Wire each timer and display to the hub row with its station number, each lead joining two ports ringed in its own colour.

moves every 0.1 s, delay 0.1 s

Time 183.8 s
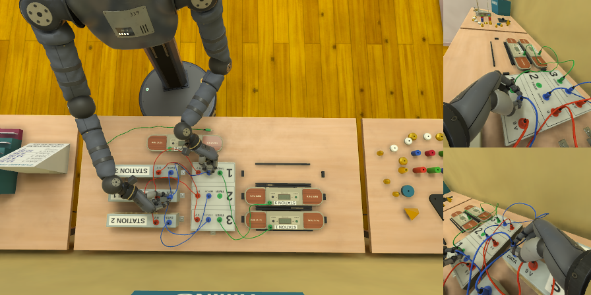C582 R445782239567571522534496406000t516538624i517559626m507545563r490543556l478542551e372741324 L487794268496571430400495501000t512463623i519442625m506455562r490457556l478458551e500756373

Rt501514495 Li500511496
hold
hold
Lt500488496
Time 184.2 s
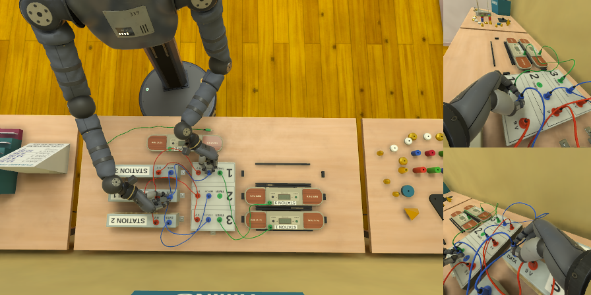C582 R445782239567571521534496406000t515537624i516559626m507545563r490543556l478542551e372741324 L488795268496571430400495501000t518464624i516442625m506455562r490457556l478458551e500757374

R499499500
R499496500
R499491500501500501500
R498486500502500502500
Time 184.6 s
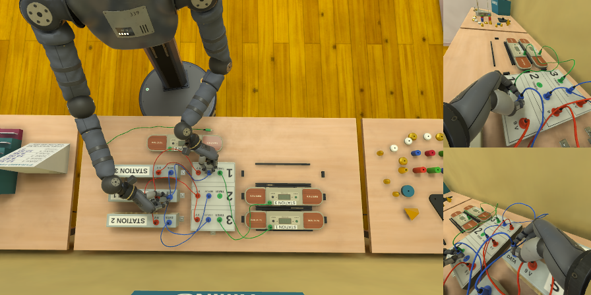C582 R445781239567571522534497406000t515537624i516559626m507545563r490543556l478542551e372741324 L488795268496571430400495501000t517464624i516442625m506455562r490457556l478458551e500757374

R497482500502500502500
R495480501502500502500
R492480500502500502500
R490482500502500501500
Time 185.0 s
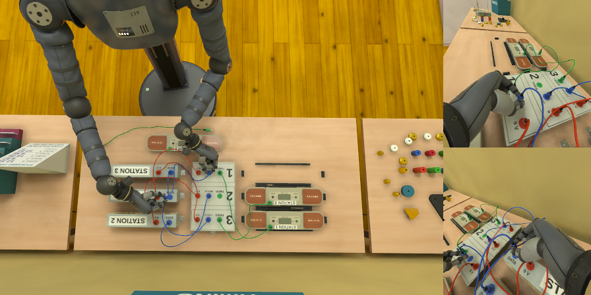C582 R443773240565573524534500406000t514537624i516559626m507545563r490543556l478542551e369740323 L488795268496571430400495501000t517464624i516442625m506455562r490457556l478458551e500757374

R489486500 Lt500489496
R489491500
R491495500
R494498501
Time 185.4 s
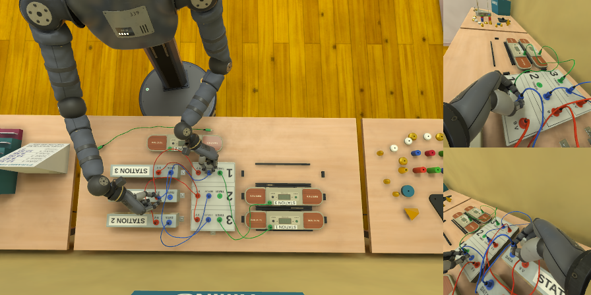C582 R438768239564573524534502406000t514537624i516559626m507545563r490543556l478542551e365739322 L488795268496571430400495501000t517464624i516442625m506455562r490457556l478458551e500757374

R497500501
hold
hold
hold
Lt499488496
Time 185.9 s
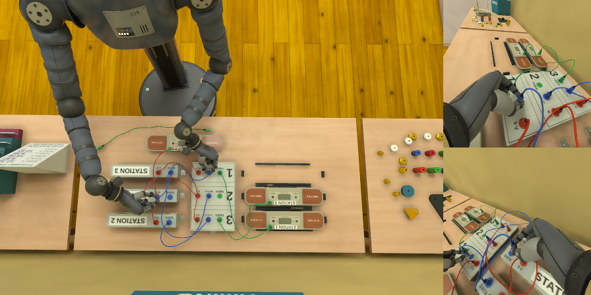C582 R437768240564573525534502406000t514537624i516559626m507545563r490543556l478542551e363739322 L488795268496571430400495501000t517464624i516442625m506455562r490457556l478458551e500757374

R500499500
hold
hold
hold
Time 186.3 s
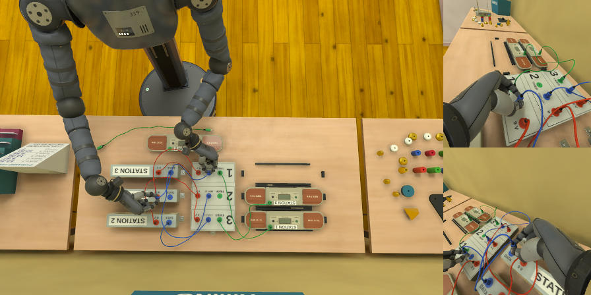C582 R437767240564573525534502406000t514537624i516559626m507545563r490543556l478542551e363739322 L488795268496571430400495501000t515464623i516442625m506455562r490457556l478458551e500757374

R500503500
R501507500
R502511501
R504514500
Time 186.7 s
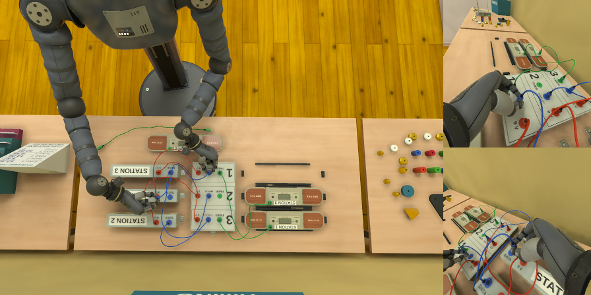C582 R437769239564573525534502406000t515537624i516559626m507545563r490543556l478542551e364739323 L488795268496571430400495501000t515464623i516442625m506455562r490457556l478458551e500757374

R506517500
R508517500
R510516500
R511513500 Lt502489497i502512496
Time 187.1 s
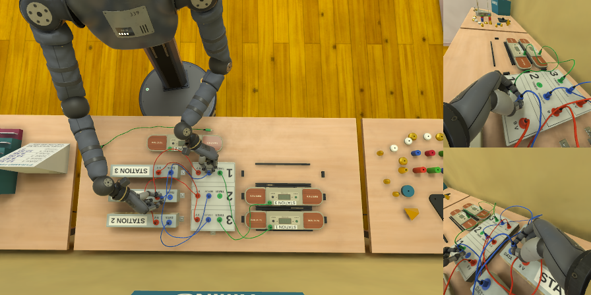C582 R440777240564572525534502406000t514537624i516559626m507545563r490543556l478542551e367740323 L488795268496571430400495501000t514464623i516442625m506455562r490457556l478458551e500757374

R510510500
R508508500
R504505500
R502503500
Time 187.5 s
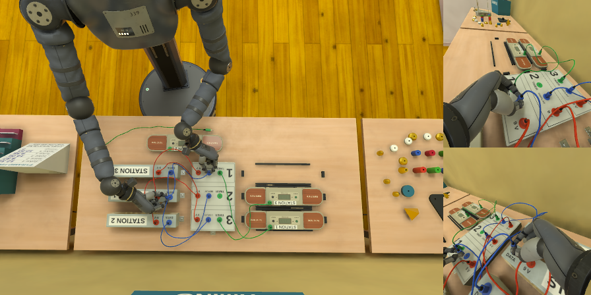C582 R444781240564573525534502406000t515537624i516559626m507545563r490543556l478542551e371740322 L488795268496571430400495501000t515464624i516442625m506455562r490457556l478458551e500757374

hold
hold
hold
hold
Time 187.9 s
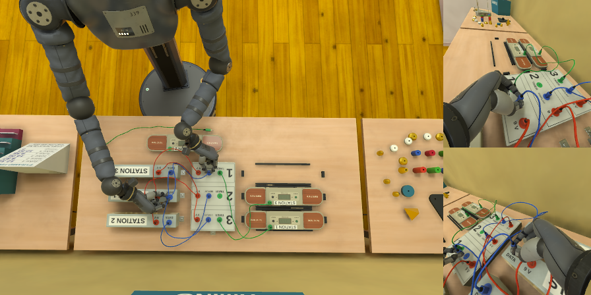C582 R444782239564573525534502406000t515537624i516559626m507545563r490543556l478542551e372740322 L488795268496571430400495501000t515464624i516442625m506455562r490457556l478458551e500757374

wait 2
R501503500499500500500 L500502501496500500500
R502506501498500500500 L500505501493500500500
R501506501 L500505502
R500504500 L500504501
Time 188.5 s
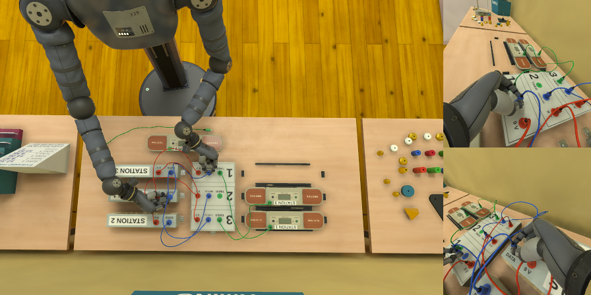C582 R445783239564573524534501406000t515537624i516559626m507545563r490543556l478542551e372740323 L488796268496567426400495501000t515464624i516442625m506455562r490457556l478458551e500757375

R500504500 L500504500
R500505500 L499505500
R500506500 L499505500
R500506500 L500506500
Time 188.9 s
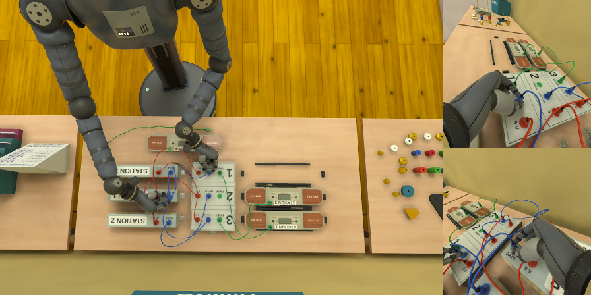C582 R445785240564573523534500406000t515537624i516559626m507545563r490543556l478542551e373740323 L488797268496567425400495501000t515464624i516442625m506455562r490457556l478458551e500757375

R500505500t502517494i503482493 L500506500500500500500t502485495i502514495
Rt502520493i503480492 Lt503482493i503517493
Rt502523491i503477490 L500504500t503480492i504520492
Rt503525489i504474488 Lt502477490i504522490
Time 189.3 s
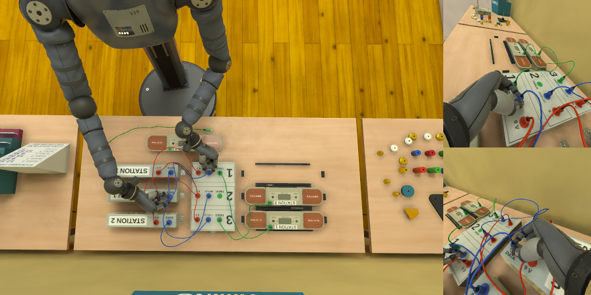C582 R445786240564573523534500406000t516538624i517558626m507545563r490543556l478542551e374740323 L488798268496566425400496501000t516463624i516442625m506455562r490457556l478458551e499757375

Rt503528487i504472486 Lt502475489i502526488
Rt503529486i504471485 Lt502474488i499527486
Lt504475488
hold
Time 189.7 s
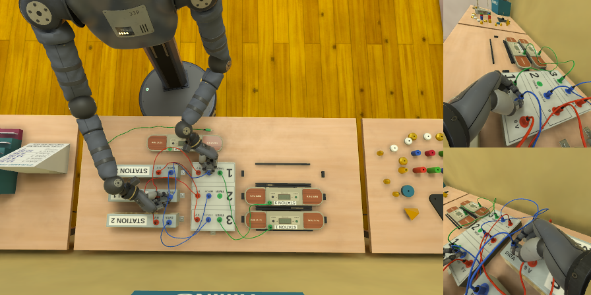C582 R445786240565573523534500406000t516538624i516558626m507545563r490543556l478542551e374740323 L487798269496566425400495501000t515462623i517442625m506455562r490457556l478458551e499757375

hold
R500506500499500500500 L500506500501500499500
R500508501 L499508500501500498500
R500509501498500499500 L498509500501500497500
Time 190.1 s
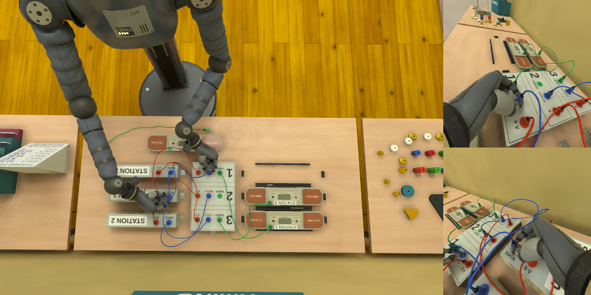C582 R445786239565573522534499406000t516538624i516558626m507545563r490543556l478542551e374740323 L488798268497566425400496501000t516462623i517442625m506455562r490457556l478458551e499757375

R499510501498500499500 L498509499500500497500
R499511502498500500500 L498511500501500497500
R500513502498500500500 L498512500502500497500
R500515502498499500500 L498514499502500497500
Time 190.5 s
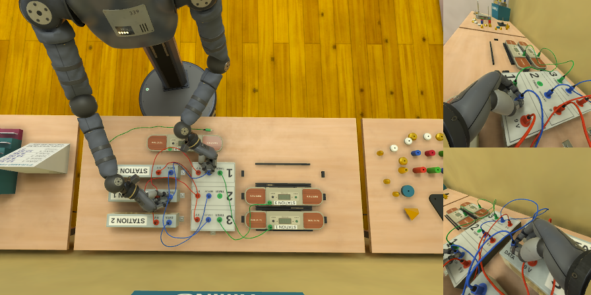C582 R445787240566573519533495406000t517539624i516559626m507545563r490543556l478542551e374741324 L487800269500565424400501501000t516462623i517442625m506455562r490457556l478458551e498757375

R500516502499499500500 L498515499502500497500
L499515499e499499496
R500512502 L499514499
hold
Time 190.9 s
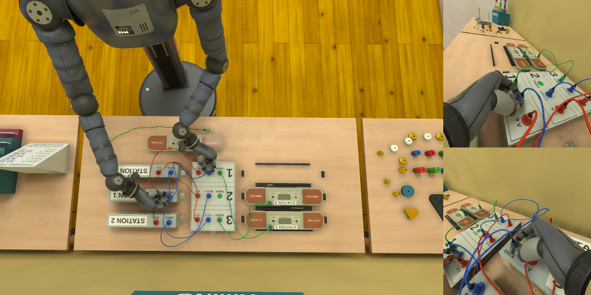C582 R445789240567572517533491406000t517539624i516559626m507545563r490543555l478542551e375742325 L487801269503565424400506501000t519461623i517441625m506455562r490457556l478458551e497757373

hold
hold
R500511502t501524489i505473488m500500501r500499501l500500501 L498508498t499488496i501515495
R500509502t499511495i503485494m500500502r500498504l501499504 L498506499t501500500i500501500
R500507502t498496500i500499499m500499506r500498508l501498506 L498504499t500502500i500499500
